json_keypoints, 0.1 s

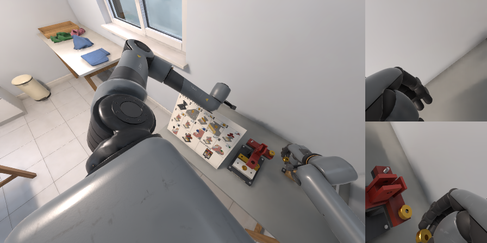R 593 -116 960, 12 -16 -98, 80 60 0, 19, tips 17 28 123, 25 63 125, 6 64 125, -14 43 56. L 576 321 976, -7 18 -98, -94 -34 1, 35, tips 16 -21 124, 26 -72 125, 6 -73 125, -13 -40 67. Base. Head 50 55. Camera 96 56 1534, 37 44 -82, 77 -64 0
{"right": {"points": [579.4, -97.5, 1077.5, 577.5, -128.1, 959.8, 609.2, -104.6, 959.8], "thumb": [17.1, 27.6, 123.4], "index": [25.0, 63.0, 124.7], "middle": [5.6, 64.1, 124.8], "ring": [-13.6, 42.8, 56.1]}, "left": {"points": [584.5, 299.9, 1093.4, 550.5, 311.8, 975.8, 601.7, 330.5, 975.5], "thumb": [16.5, -21.5, 123.6], "index": [25.8, -72.4, 124.6], "middle": [5.6, -72.6, 124.7], "ring": [-13.1, -40.3, 66.9]}, "base": [0.0, 0.0, 0.000], "head": [0.877, 0.959]}

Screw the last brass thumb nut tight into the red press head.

{"right": {"points": [574.0, -49.8, 1097.6, 580.6, -75.5, 979.9, 598.8, -58.9, 979.9], "thumb": [18.1, 42.1, 119.5], "index": [24.0, 56.0, 122.4], "middle": [5.6, 54.4, 121.2], "ring": [-13.4, 42.6, 56.2]}, "left": {"points": [584.4, 299.9, 1093.3, 550.4, 311.9, 975.7, 601.5, 330.5, 975.4], "thumb": [16.6, -21.6, 123.7], "index": [26.2, -72.3, 124.6], "middle": [5.6, -72.9, 125.0], "ring": [-13.1, -40.3, 67.0]}}
